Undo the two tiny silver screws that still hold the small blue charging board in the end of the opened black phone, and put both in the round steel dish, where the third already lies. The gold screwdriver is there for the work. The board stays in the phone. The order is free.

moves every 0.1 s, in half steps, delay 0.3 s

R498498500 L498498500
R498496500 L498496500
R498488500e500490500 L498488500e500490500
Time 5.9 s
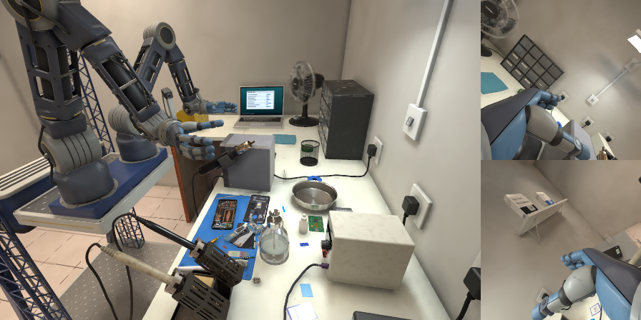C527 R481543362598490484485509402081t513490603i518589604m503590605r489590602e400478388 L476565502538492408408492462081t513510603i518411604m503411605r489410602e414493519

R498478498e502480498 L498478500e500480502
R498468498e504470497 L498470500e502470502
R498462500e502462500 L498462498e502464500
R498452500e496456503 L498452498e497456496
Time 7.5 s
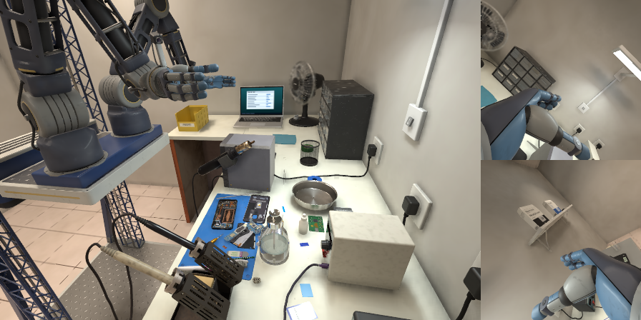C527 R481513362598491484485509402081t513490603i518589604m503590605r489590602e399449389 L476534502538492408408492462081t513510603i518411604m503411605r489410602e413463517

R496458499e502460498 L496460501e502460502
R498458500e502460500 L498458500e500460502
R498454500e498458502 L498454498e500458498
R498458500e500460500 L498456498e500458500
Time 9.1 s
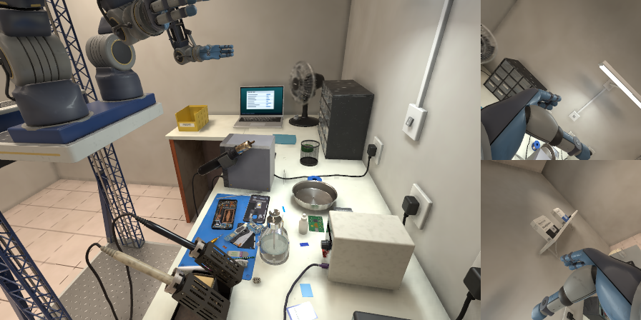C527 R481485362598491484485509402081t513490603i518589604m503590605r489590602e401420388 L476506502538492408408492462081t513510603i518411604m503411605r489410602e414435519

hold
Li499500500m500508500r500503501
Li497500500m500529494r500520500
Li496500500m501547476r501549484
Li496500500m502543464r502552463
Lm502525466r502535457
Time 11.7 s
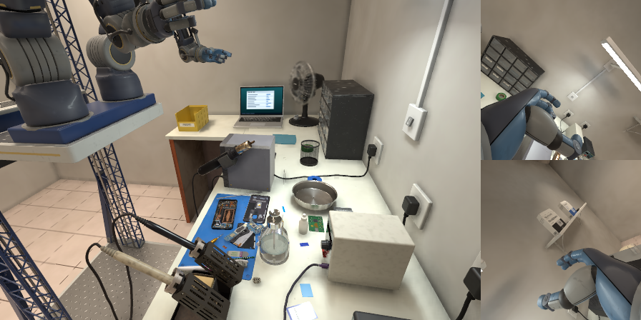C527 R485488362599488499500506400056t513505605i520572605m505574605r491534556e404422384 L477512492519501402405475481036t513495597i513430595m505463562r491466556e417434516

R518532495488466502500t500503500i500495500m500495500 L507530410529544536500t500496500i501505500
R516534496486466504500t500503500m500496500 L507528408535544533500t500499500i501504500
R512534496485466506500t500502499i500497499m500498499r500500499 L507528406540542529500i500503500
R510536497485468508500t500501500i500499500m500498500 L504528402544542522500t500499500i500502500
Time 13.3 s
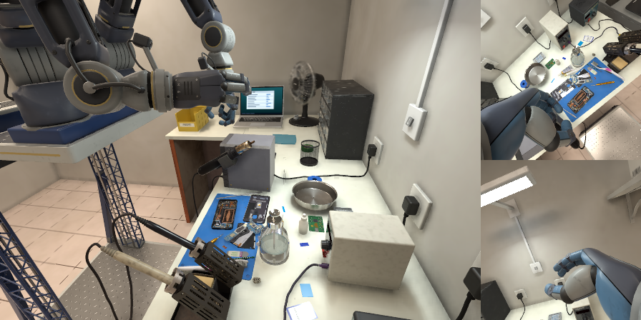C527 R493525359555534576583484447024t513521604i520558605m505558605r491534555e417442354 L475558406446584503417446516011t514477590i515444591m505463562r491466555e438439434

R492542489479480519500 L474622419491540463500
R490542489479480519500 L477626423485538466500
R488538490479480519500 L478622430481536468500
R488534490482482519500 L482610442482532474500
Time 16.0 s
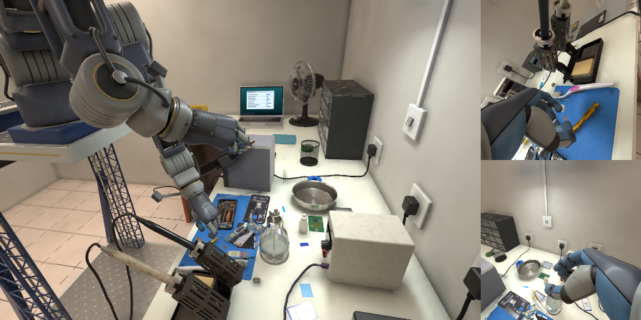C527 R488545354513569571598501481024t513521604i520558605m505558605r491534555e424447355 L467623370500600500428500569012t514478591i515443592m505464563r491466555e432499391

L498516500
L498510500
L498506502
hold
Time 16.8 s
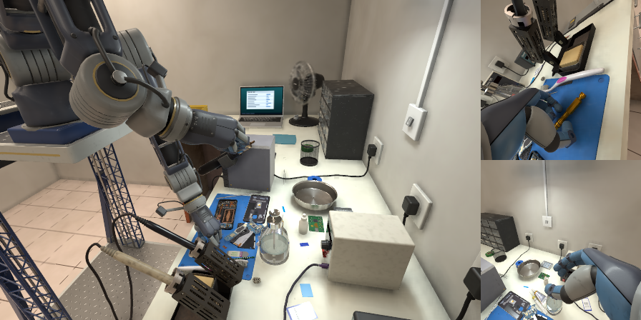C527 R488545354513569571598501481024t513521604i520558605m505558605r491534555e424447355 L467632371500600500428500569012t514478591i515443592m505464563r491466555e433506391

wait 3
L500500502
hold
L498500502
hold
Li499499500
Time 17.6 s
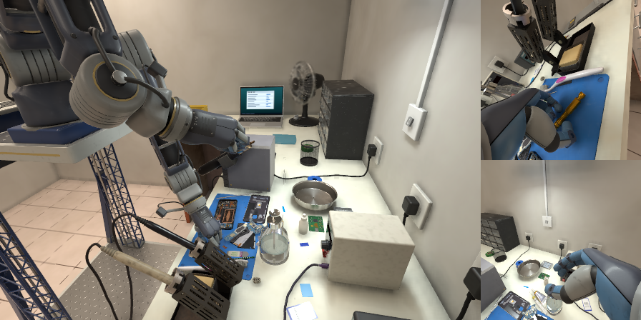C527 R488545354513569571598501481024t513521604i520558605m505558605r491534555e424447355 L467633370500600500428500569012t514478591i515444591m505464563r491466555e433507391

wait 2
L498502500
Lt500501500
Li499500501
L498502502
hold
L498502502i499499502
Lt500496500i500504501
Lt500495500
Li500505500
Li500505500
Lt500498500
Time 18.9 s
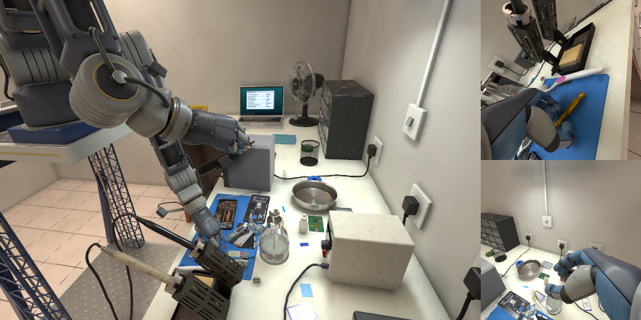C527 R488545354513569571598501481024t513521604i520558605m505558605r491534555e424448355 L467633370501600500428501569011t514478590i514444591m505464563r491466555e433507391

Li500504500
Lt500503500i500504500
L496502503
Li500504501
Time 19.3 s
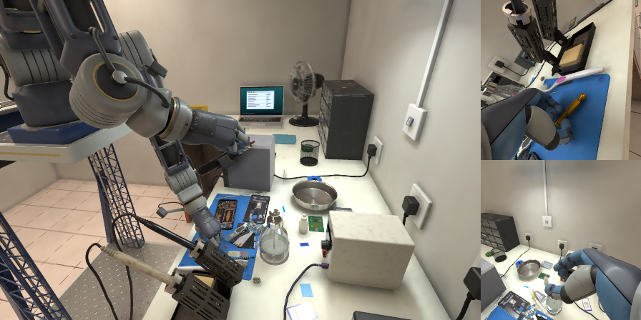C527 R488545354513569571598501481024t513521604i520558605m505558605r491534555e424447355 L467633370501600500428501569004t514473590i515449591m505464563r491466555e433507391

Li500504501
hold
Li500505500
Li500503500
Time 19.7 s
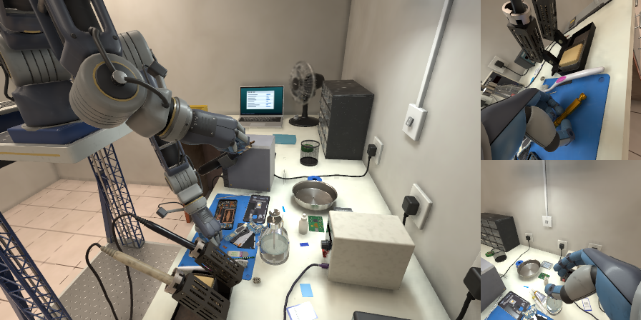C527 R488545354513569571598501481024t513521604i520558605m505558605r491534555e424447355 L467633370501600500428501569005t514475590i515452591m505464563r491466555e433507391

Lt501497499i501503499m500500499
Lt501493498i501505497m500500497r500500498
Lt501491497i501507496
Lm500500497r500500497
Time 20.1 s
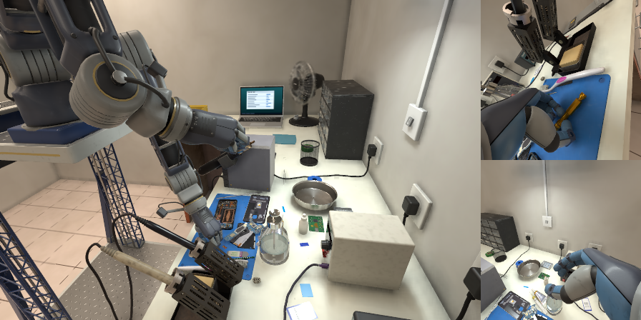C527 R488545354513569571598501481024t513521604i520558605m505558605r491534555e424447355 L467633370501600500428501569004t514476590i516455591m505464562r491466555e433507391

Lt501493498i502507497m500500497
Lr500500498
Lm500500497r500500498
Lt501493497r500500498
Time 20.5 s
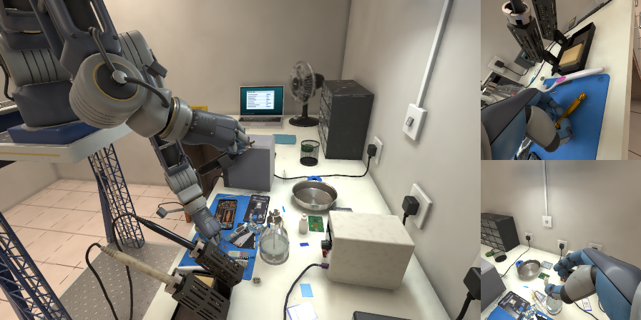C527 R488545354513569571598501481024t513521604i520558605m505558605r491534555e424447355 L467633370501600500428501569001t515473590i516456591m505463559r491466553e433507391

hold
Lt502492497i496506497m500500498r500499498
hold
hold
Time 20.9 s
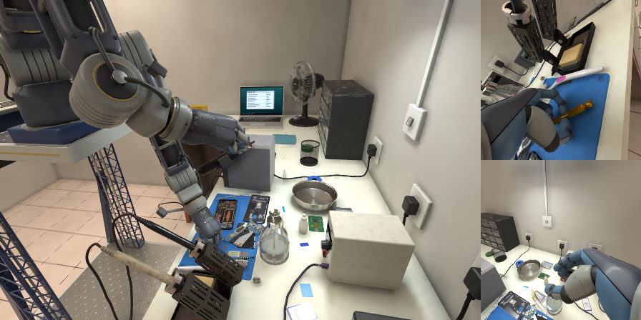C527 R488545354513569571598501481024t513521604i520558605m505558605r491534555e424447355 L467633371501600500428500569000t514473590i521457590m505463556r491466550e433507391

Lt503493497m500499498r500499498
hold
hold
hold
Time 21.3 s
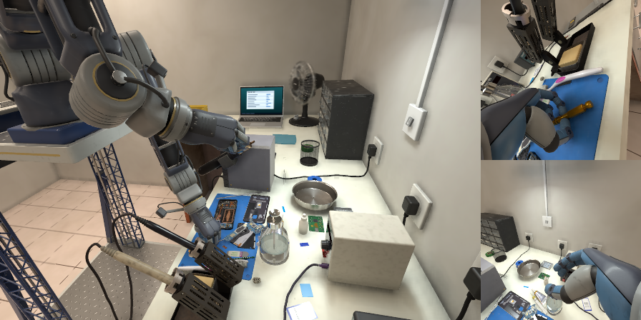C527 R488545354513569571598501481024t513521604i520558605m505558605r491534555e424447355 L467633370500600500428501569000t514473590i520457591m505463554r491465549e433507391

hold
hold
hold
Lt504492497i498507496
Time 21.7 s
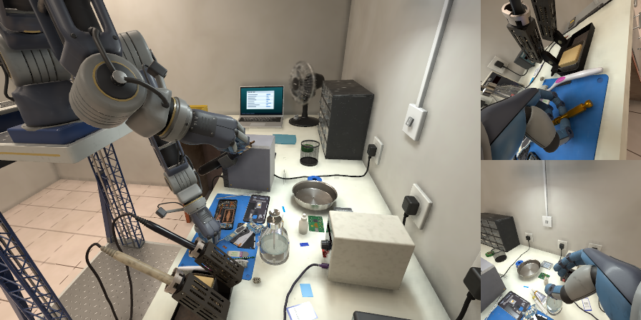C527 R488545354513569571598501481024t513521604i520558605m505558605r491534555e424448355 L467633370500600500428501569001t514473590i519457591m505462553r491464547e433507391

hold
hold
hold
hold
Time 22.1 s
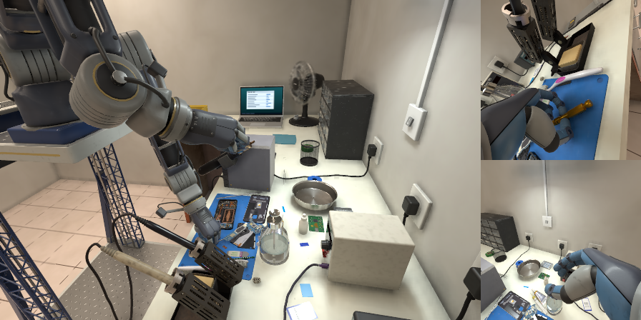C527 R488545354513569571598501481024t513521604i520558605m505558605r491534555e424448355 L467633370501600500428500569001t514473590i519456591m505462553r491464547e433507391

hold
L498496502
L498492502
L500486502
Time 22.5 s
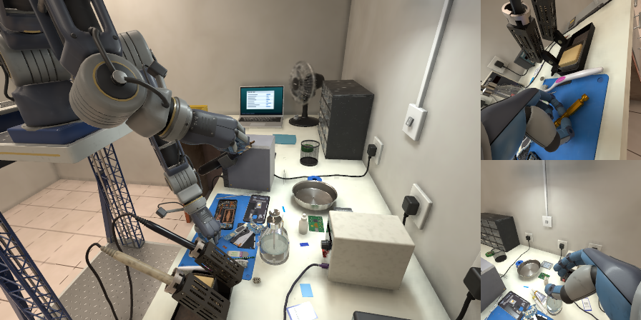C527 R488545354513569571598501481024t513521604i520558605m505558605r491534555e424447355 L467633370500600500428500569001t515473590i518456591m505462553r491464547e433507391

L500482500
hold
L498494500
hold
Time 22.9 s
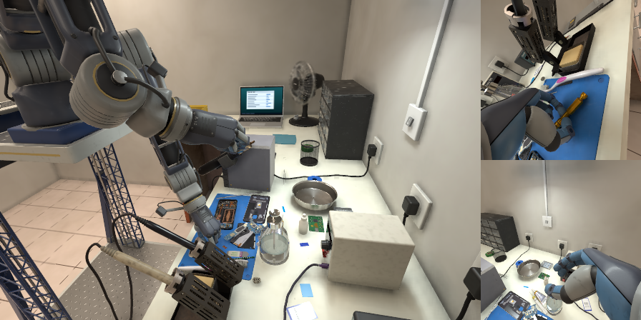C527 R488545354513569571598501481024t513521604i520558605m505558605r491534555e424447355 L467632371500600500428500569001t516473590i517456592m505462553r491464547e433506391

hold
R499500504 L498482502
R499502508 L500464502498498500500
R500504514 L505444505496496503500
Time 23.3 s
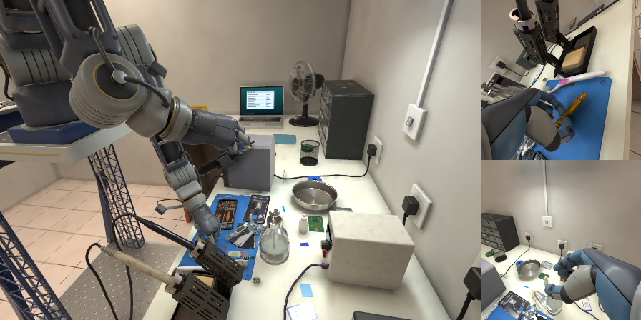C527 R488545354513569571598501481024t513521604i520558605m505558605r491534555e424447355 L467630370500600500428500569001t516473590i517456592m505462553r491464547e433504391

R501506518 L512428510493494505500e517432518
R501508522 L523412517485490508500
R503508524 L531404522479484511500
R503508524 L541402530472478514500
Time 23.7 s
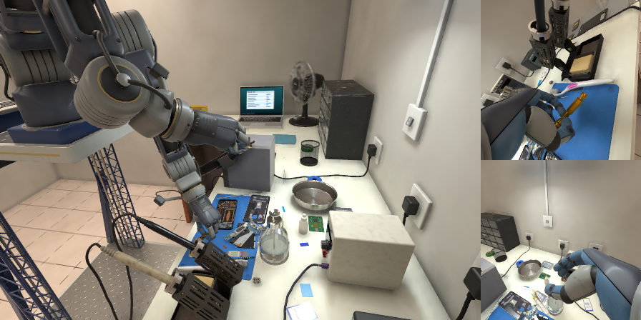C527 R489546355513569571598501481024t513521604i520558605m505558605r491534555e424448355 L468621371499600498426501567001t516473590i517456592m505462553r491464547e434498392

R501510524 L546406536466476517500
R502510526 L552414539462474520500
R504510526 L554422539460472520500
R503510524 L554430541461472522500
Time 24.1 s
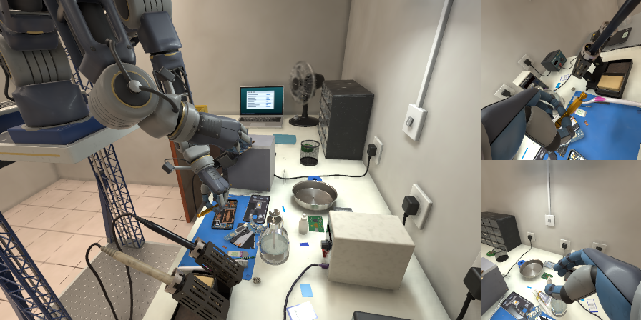C527 R489548360513569571598501481024t513521604i520558605m505558605r491534555e426448356 L475601376492598480418505556001t516473590i517456592m505462553r491464547e444480404

R501510524 L554436539463472522500e547476602
R501508522 L548446536466476517500e534484584
R501506518 L539458531470480514500
R500504512 L530468524477484511500
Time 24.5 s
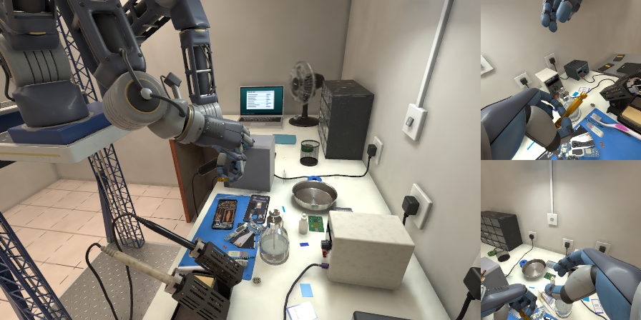C527 R491552366513569571598501481024t513521604i520558605m505558605r491534555e428449357 L488583384485584447406504533001t516473590i517456592m505462553r491464547e460467433

R501502510 L521476517485488508500
L509488509490494503500
hold
L498498500500500500500
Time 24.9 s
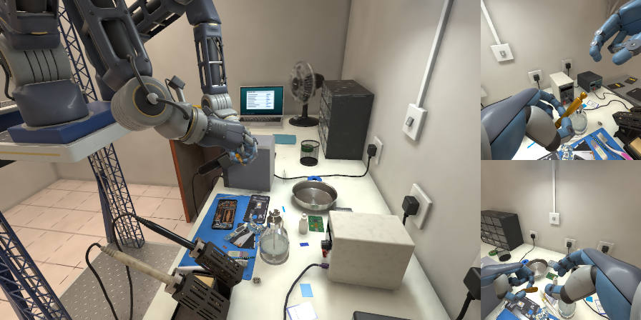C527 R491553369513569571598501481024t513521604i520558605m505558605r491534555e429450358 L495575389486572432402500521001t516473590i517456592m505462553r491464547e464466445

hold
hold
hold
hold
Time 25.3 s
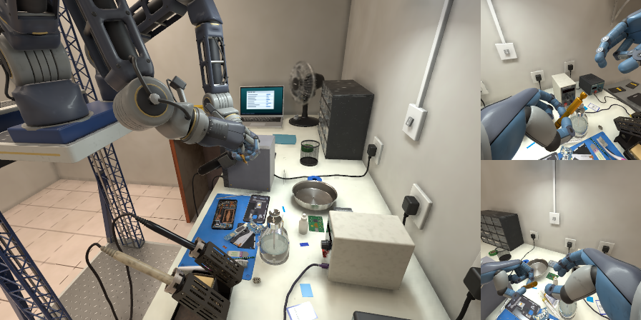C527 R491553369513569571598501481024t513521604i520558605m505558605r491534555e429450358 L496575389486571431402500520001t516473590i517456592m505462553r491464547e465466446

hold
L498500498
R496498499
hold
R498498500
hold
R499502508498500500500
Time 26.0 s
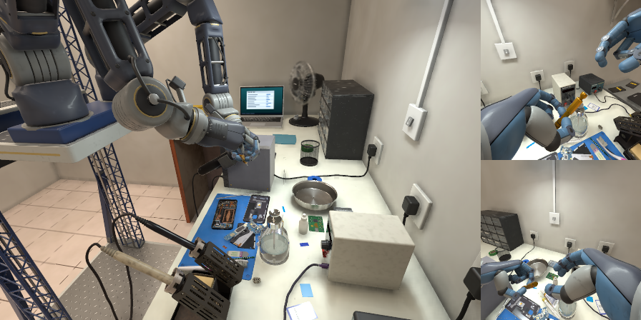C527 R491553369513569571598501481024t513521604i520558605m505558605r491534555e429450358 L496575389486571431402500520001t516473590i517456592m505462553r491464547e465466446

R499508518496502499500
R498516531494502499500
R501524538494502499500
R504530542494502499500
R504532542494502499500
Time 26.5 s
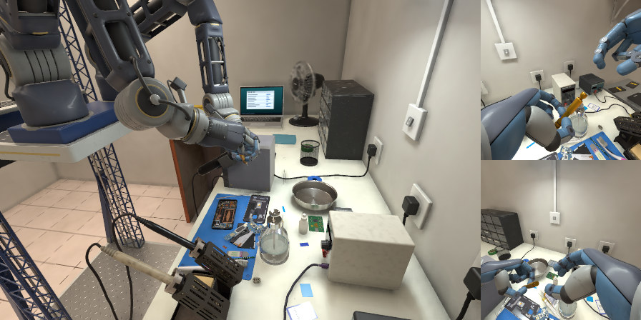C527 R491554371514570570598500480024t513521604i520558605m505558605r491534555e430450359 L496575389486571431402500520001t516473590i517456592m505462553r491464547e465466446

R503530538496502499500
R504526530
R503520522
R502516516
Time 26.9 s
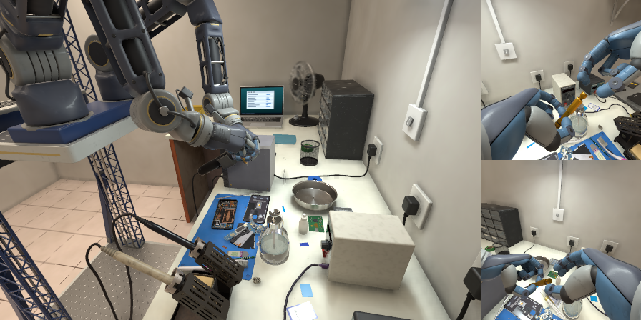C527 R492561380515573566598499479024t513521604i520558605m505558605r491534555e435453362 L496575389486571431402500520001t516473590i517456592m505462553r491464547e465466446

R500512512
R499506508
R499502506
hold
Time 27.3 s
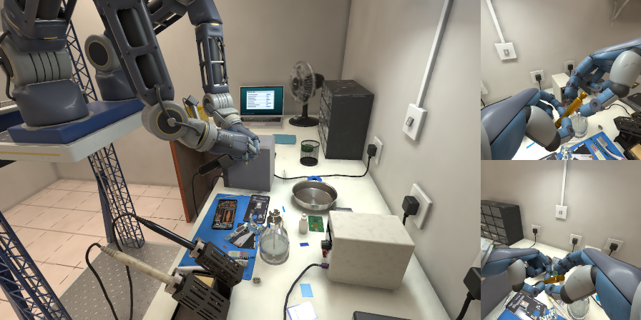C527 R493566384516573566598498479024t513521604i520558605m505558605r491534555e438457363 L496575389486571431402500520001t516473590i517456592m505462553r491464547e465466446

hold
hold
R498500498t500505500i500496500m500496500
hold
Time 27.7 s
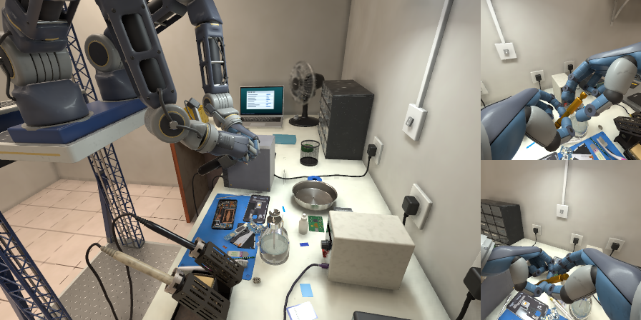C527 R494567385516573566598498478024t513521604i520558605m505558605r491534555e439457363 L496575389486571431402500520001t516473590i517456592m505462553r491464547e465466446

R498500498m500496500
Rt500504500i500496500m500496500
Rt500504500i500496500m500496500
Rm500496500
Rt500504500i500496500m500495500
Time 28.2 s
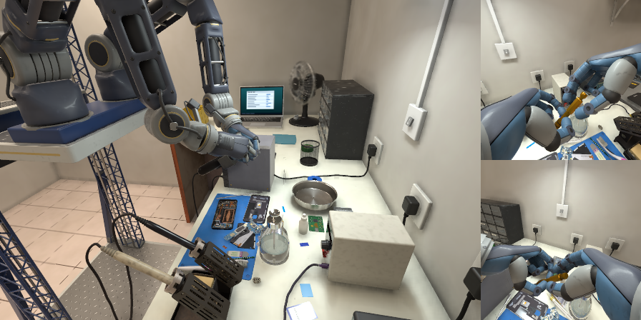C527 R494567385516573566598498478015t513526604i520554605m505554605r491534555e439457363 L496575389486571431402500520001t516473590i517456592m505462553r491464547e465466446

Ri500496500
Rt500506498i500498499m500497499
Rt501516494i499494498m499494497r500500498
Rm499494496
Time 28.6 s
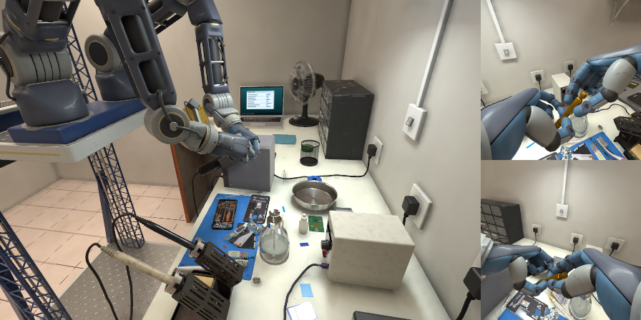C527 R494567384516573566598498478006t513530605i520549605m505549605r491534555e439458362 L496575389486571431402500520001t516473590i517456592m505462553r491464547e465466446

Rt501515494i499494497m500493496r500500497
Rt501512495i499493497r500498496 Lt500493497
Rm500494497r500498496
hold
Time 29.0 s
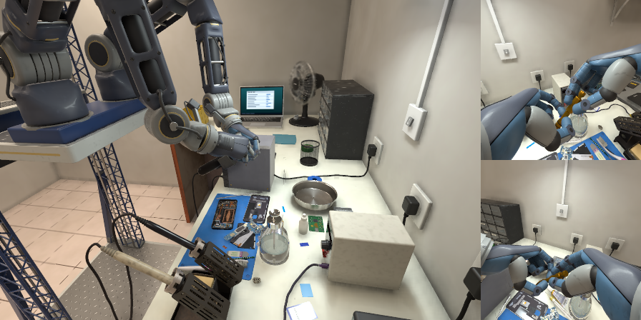C527 R494567385516573566598498478002t513533603i520549605m504548604r491534553e439458362 L496575389486571431402500520001t517473590i517456592m505462553r491464547e465466446

hold
hold
hold
hold
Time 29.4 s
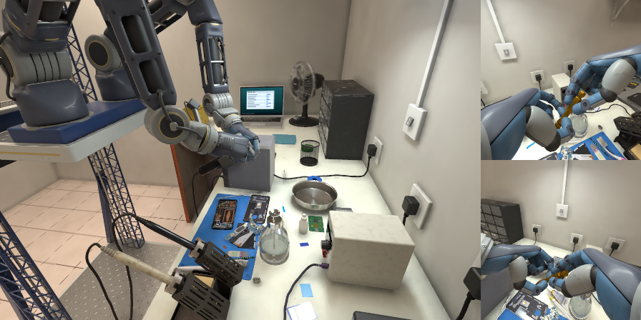C527 R494567385516573566598498478002t514533603i520548604m505548604r491532549e439458362 L496575389486571431402500520001t516473590i517456592m505462553r491464547e465466446

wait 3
Lt500496499i500505497
Lt499500500i500501500
Lt500502500i500498500
Lt500504501i500496500
Lt499510499i500486499m500501502r500501502
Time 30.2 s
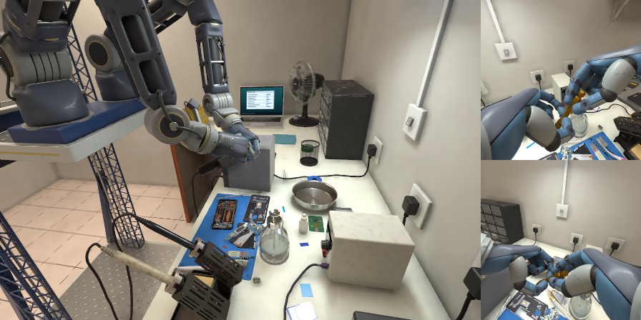C527 R494567385516573566598498478002t513533603i520548604m505548604r491532549e439458362 L496575389486571431402500520001t516473590i517456592m505462553r491464547e465466446

Lt498510500i498486499m500500505r500501504
Lt498503500i498491500m500500506r500502505
Lt499497500m500500505r500501505
Li498501500m500500505r500501504
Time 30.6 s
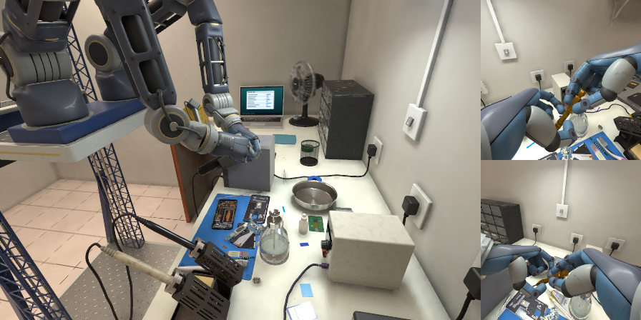C527 R494567384516573566598498478002t513533603i520548604m505548604r491532549e439458362 L496575389486571431402500520016t516482590i517444592m505463555r491465549e465466446

Lm500501504r500500503
hold
Lm500500501
hold
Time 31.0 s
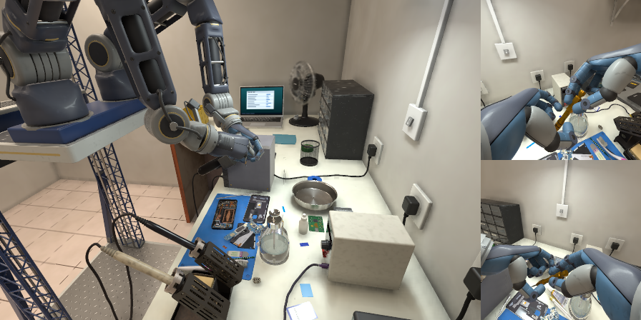C527 R494567384516573566598498478002t513533603i520548604m505548604r491532549e439458362 L496575389486571431402500520014t515479590i514442591m505463562r491466555e465466446

L499490506
L501478518
L505462536
L511450551
L518440566
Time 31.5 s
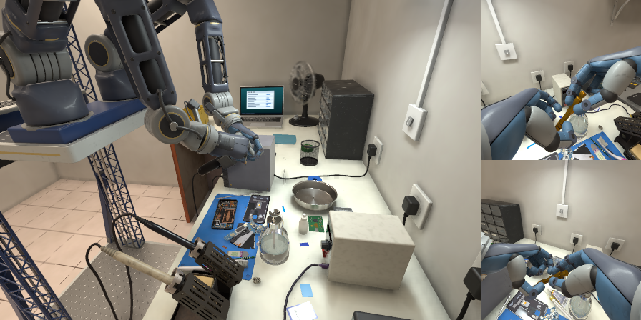C527 R494567384516573566598498478002t513533603i520548604m505548604r491532549e439458362 L496573390486571431402500520013t515479590i514442591m505463562r491466555e464464447

L522432582
L526428593e468444575
L528430597e466450574
L530436599e466458574
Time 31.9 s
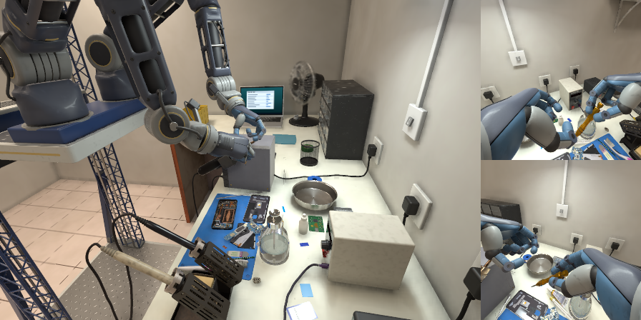C527 R494567384516573566598498479002t513533603i520548604m505548604r491532549e439458362 L499563402486571431402501520013t515479590i514442591m505463562r491466555e462457456

L533438600e467466567
L535440602e468472559
L535442602e473478548
L530452593
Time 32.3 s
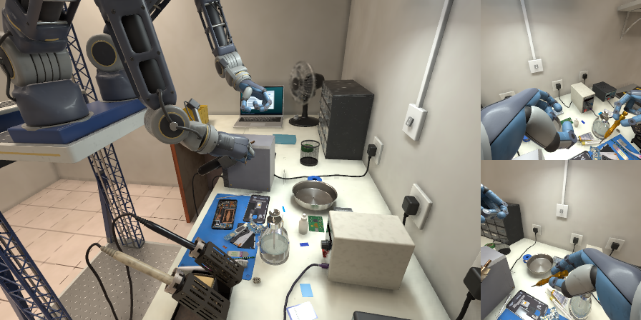C527 R494567385516573566598498479002t513533603i520548604m505548604r491532549e438458362 L507547425486571431402500520013t515479590i514442591m505463562r491466555e453444476

L522462572
L514476542
L505490520
hold
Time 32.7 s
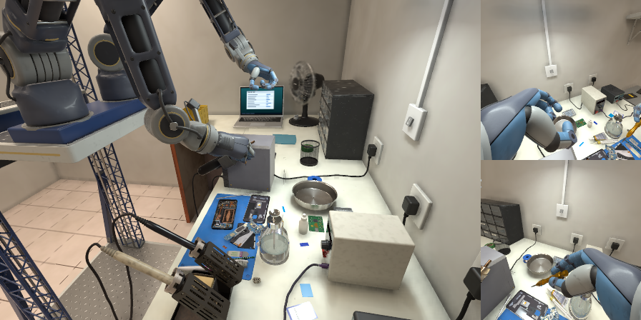C527 R494567385516573566598498478002t513533603i520548604m505548604r491532549e439458362 L513537443486571431402500520013t515479590i514442591m505463562r491466555e448440483

hold
hold
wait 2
L498498498
hold
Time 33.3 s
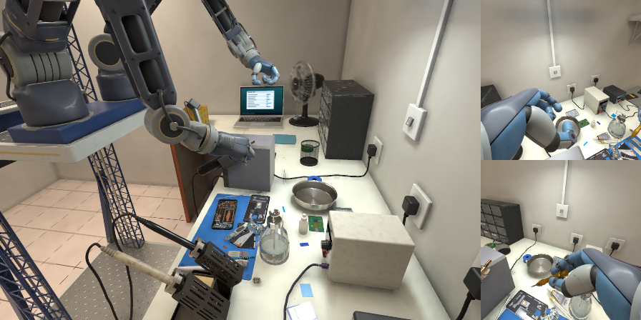C527 R494567385516573566598498479002t513533603i520548604m505548604r491532549e439458363 L515535447486571431402500520013t515479590i514442591m505463562r491466555e447440485

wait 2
R490506503488500502500
R481518507474500504500
R472532514460502506500 L498498500
R464544517451502507500e538496596
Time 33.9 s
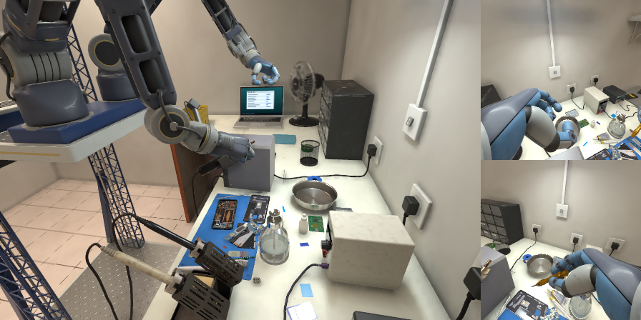C527 R493567384516574565598498478002t513533603i520548604m505548604r491532549e439457364 L515535447486571431402500520013t515479590i514442591m505463562r491466555e447440485

R454558519445502508500e551514618
R446568518445502508500e556536625
R440580517449500507500
R439586513456500506500
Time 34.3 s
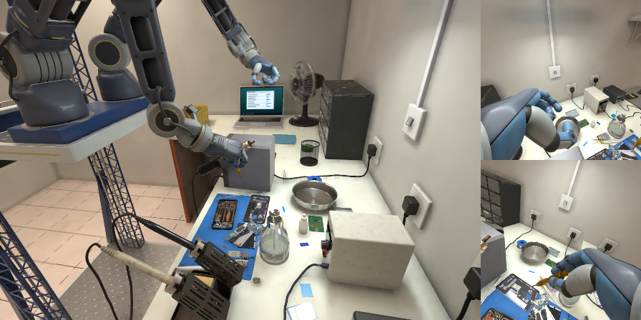C527 R487576387512591539598496478002t513533603i520548604m505548604r491532549e446457382 L515536447486571431402500520013t515479590i514442591m505463562r491466555e447440485

R443580508470502504500
R450568505484502502500
R464552503492500501500 L498496498
R474536504
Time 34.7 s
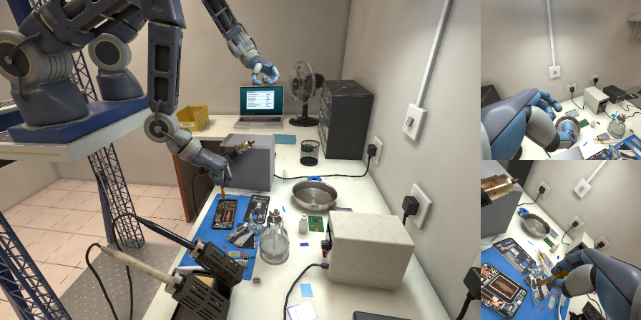C527 R474594388507600506598494480002t513533603i520548604m505548604r491532549e457473403 L515536447486571431402500520013t515479590i514442591m505463562r491466555e447440485

R486518502
hold
hold
hold
